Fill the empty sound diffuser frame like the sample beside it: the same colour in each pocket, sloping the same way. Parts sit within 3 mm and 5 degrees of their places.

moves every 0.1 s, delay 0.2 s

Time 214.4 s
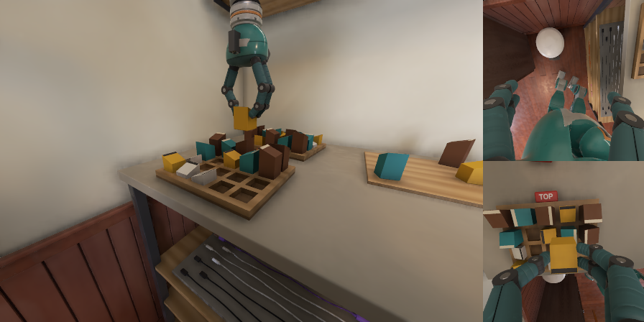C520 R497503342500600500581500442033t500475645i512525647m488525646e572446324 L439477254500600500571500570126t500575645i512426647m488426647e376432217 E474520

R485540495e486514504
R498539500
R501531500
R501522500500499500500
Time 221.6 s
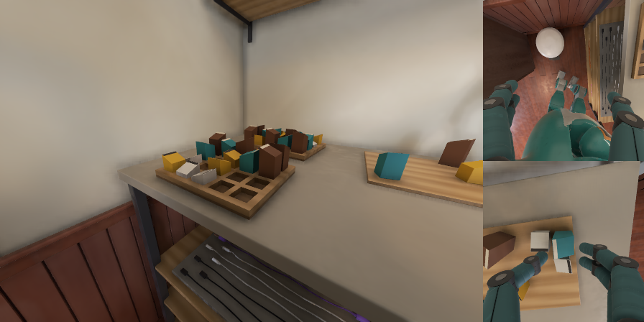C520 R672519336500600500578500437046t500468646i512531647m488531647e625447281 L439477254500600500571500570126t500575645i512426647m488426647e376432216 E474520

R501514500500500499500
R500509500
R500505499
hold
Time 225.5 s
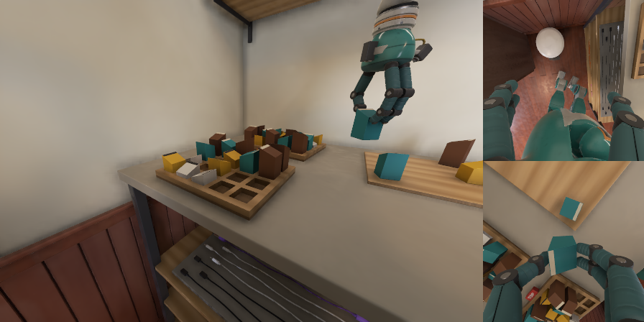C520 R564505342501600500507500400033t500475645i512525647m488525647e618442290 L439477254500600500571500570126t500575645i512426647m488426647e376432216 E474520

R435497503500516500500e458512543
R435496503500516500500e452508540
R435497504500515501500e450506535
R435497504500515501500e445504531
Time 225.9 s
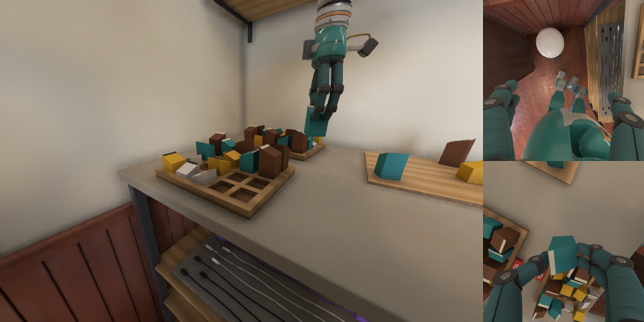C520 R536503343500600500484500401033t500475645i512525647m488525647e603448309 L439477254500600500571500570126t500575645i512426647m488426647e376432216 E474520

R435497503500514500500
R435498503500513500500
R435499504500513501500
R436504503500513501500
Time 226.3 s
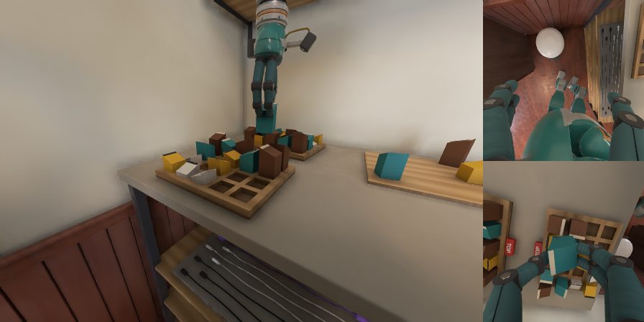C520 R508502345501600500463500407033t500475645i512525647m488525647e579451323 L439477254500600500571500570126t500575645i512426647m488426647e376432216 E474520

R438512503501512500500
R450522502501509500500
R473534501
R493539501500501501500
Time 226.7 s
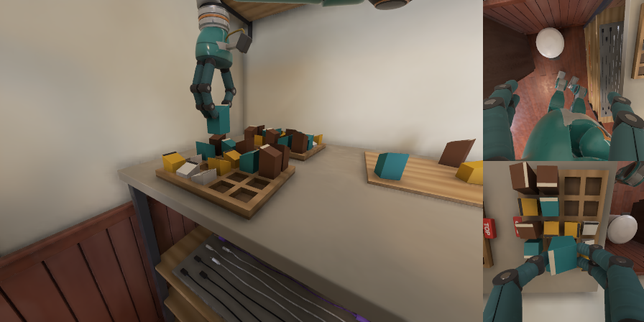C520 R481504346501600499446500416033t500475645i512525647m488525647e553453328 L439477254500600500571500570126t500575645i512426647m488426647e376432216 E474520

R501533501
R501523500
R500514499
R500508500
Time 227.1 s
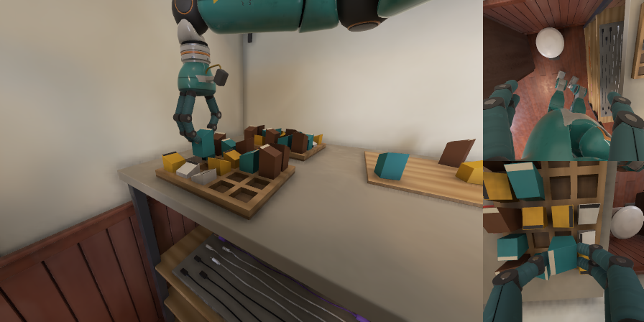C520 R474518346500600499443500418033t500475645i512525647m488525647e546460329 L439477254500600500571500570126t500575645i512426647m488426647e376432216 E474520

R500503500
hold
hold
R501502500500501500500
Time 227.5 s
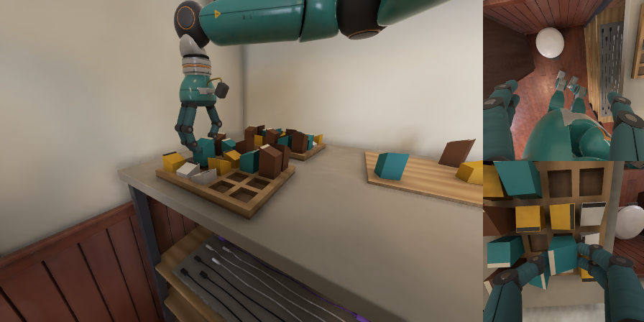C520 R474522346500600500443500418033t500475645i512525647m488525647e547462329 L439477254500600500571500570126t500575645i512426647m488426647e376432216 E474520

R501504499
R501505499
R501505500
R501506500
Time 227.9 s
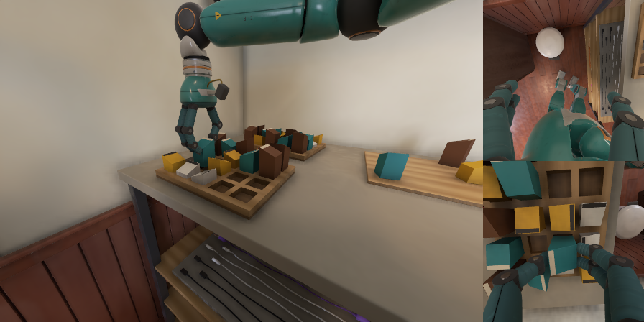C520 R474523346500600500442500419033t500475645i512525647m488525647e547463329 L439477254500600500571500570126t500575645i512426647m488426647e376432216 E474520

R500506500
R499507500
R500507500
R500505500
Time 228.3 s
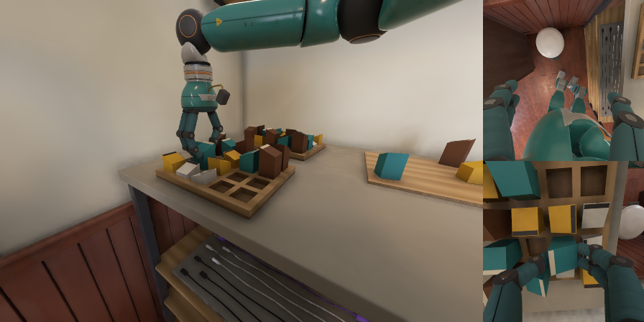C520 R474525346500600500442500419033t500475645i512525647m488525647e547464329 L439477254500600500571500570126t500575645i512426647m488426647e376432216 E474520

hold
hold
hold
Rt500505499i500496499m500496499
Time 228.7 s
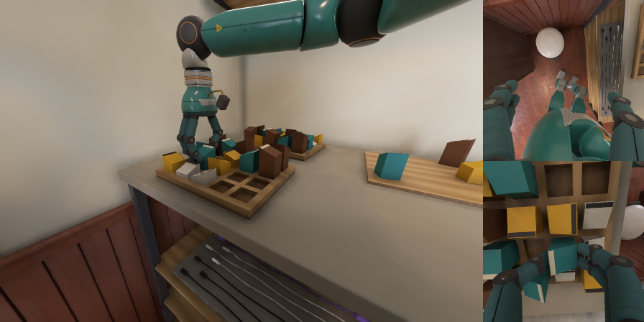C520 R474528346500600500442500419033t500475645i512525647m488525647e547465329 L439477254500600500571500570126t500575645i512426647m488426647e376432216 E474520

Rt500501500i500499500m500499500
Rt500498500i500502500m500502500
Rt500497500i500503500m500503500
Rt500497500i500504500m500504500
Rt500496500i500504500m500504500
